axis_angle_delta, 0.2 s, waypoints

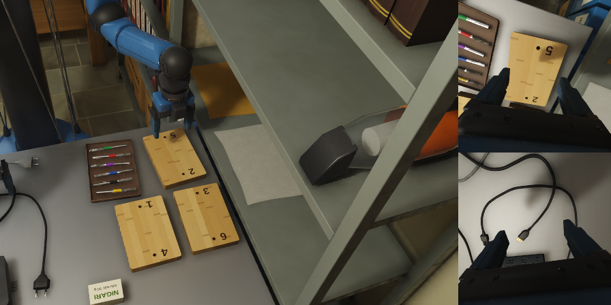R 558 -144 100, 0 0 -100, 0 100 0, 94. L 498 321 99, -1 -1 -100, -4 100 -1, 81. Camera 1306 -16 1035, -55 36 -76, 42 90 12

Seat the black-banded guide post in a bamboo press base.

right position: 0.0 -1.5 0.0
left position: 0.6 -1.3 -0.2; rotation: -0.33 0.36 0.87 7.5; gripper: 4.1
